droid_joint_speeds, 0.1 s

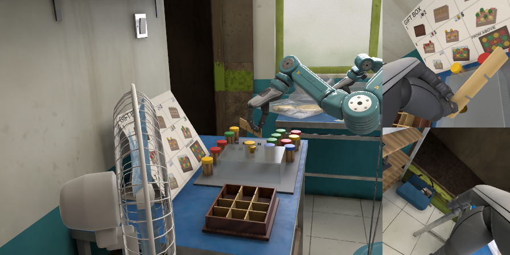R joints -26 42 16 144 32 -76 26, 316 -332 869, -6 0 -100, 100 0 -6, 96, tips 15 -12 123, 21 106 124, 4 106 125. L joints 43 41 -31 110 15 -102 67, 535 340 942, 6 4 -100, -76 -64 -7, 0, tips 15 -40 124, 20 -54 125, 4 -53 126. Torso joints 308. Base. Camera 222 1514 1300, 41 -87 -28, -91 -41 -6

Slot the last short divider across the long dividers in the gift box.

[0.00, 0.00, 0.00, 0.00, 0.00, 0.00, 0.00, 0.00, 0.000, 0.000, 0.000, 0.000, 0.000, 0.000, 0.000, 0.000, 0.000, -0.19, 0.22, 0.30, -0.05, -0.04, -0.22, 0.27, 1.00, 0.000, 0.000, 0.000, 0.000, 0.000, 0.000, 0.000, 0.000, 0.000, 0.000, 0.000, 0.000, 0.00]
